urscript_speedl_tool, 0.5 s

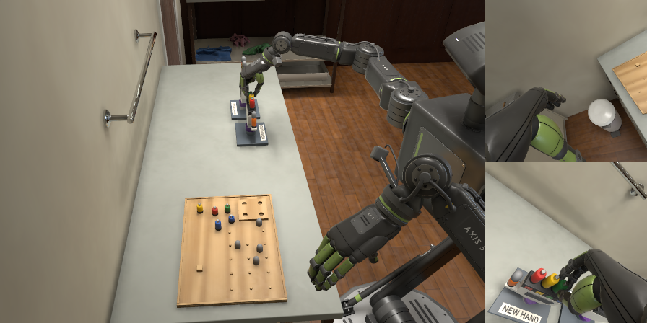R 23 771 1413, -2 100 0, -100 -2 4, 7, tips 14 34 123, 25 59 126, 5 53 124, -10 43 56, -22 42 51. L 174 613 490, 0 100 0, 96 0 28, 96, tips 15 12 123, 21 -106 124, 4 -106 125, -13 -107 122, -28 -104 102. Base. Camera 949, -1 61 79, 100 1 0

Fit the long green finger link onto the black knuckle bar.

speedl(in_tool([0.000, 0.002, -0.010, 0.00, 0.00, 0.00]), a=5) # right
rq_move(255) # right
set_thumb([-0.004, -0.036, 0.015]) # right
set_index([0.005, 0.020, 0.009]) # right
set_middle([0.000, 0.012, 0.007]) # right
set_ring([0.000, 0.000, 0.000]) # right
set_little([0.000, 0.000, 0.000]) # right
speedl(in_tool([0.001, -0.001, 0.000, 0.00, 0.00, 0.00]), a=5) # left
rq_move(0) # left
set_thumb([0.000, 0.000, 0.000]) # left
set_index([0.000, 0.000, 0.000]) # left
set_middle([0.000, 0.000, 0.000]) # left
set_ring([0.000, 0.000, 0.000]) # left
set_little([0.000, 0.000, 0.000]) # left
set_base([0.000, 0.000, 0.000])
